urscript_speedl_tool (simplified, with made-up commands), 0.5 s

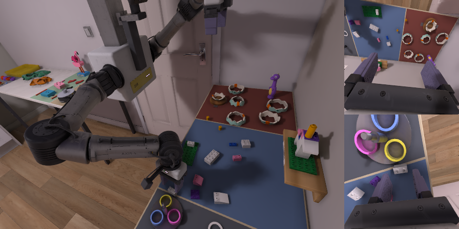R -81 550 303, -10 99 -14, -83 0 56, 46. L 136 134 638, 0 100 0, 48 0 88, 94. Base. Camera 601, -9 62 78, 99 15 0

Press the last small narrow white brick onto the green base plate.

right: speedl(in_tool([0.006, -0.001, 0.026, 0.00, 0.00, 0.01]), a=5)
right: rq_move(130)
left: speedl(in_tool([0.000, 0.000, 0.000, 0.00, 0.00, 0.00]), a=5)
left: rq_move(0)
set_base([0.000, 0.000, 0.000])
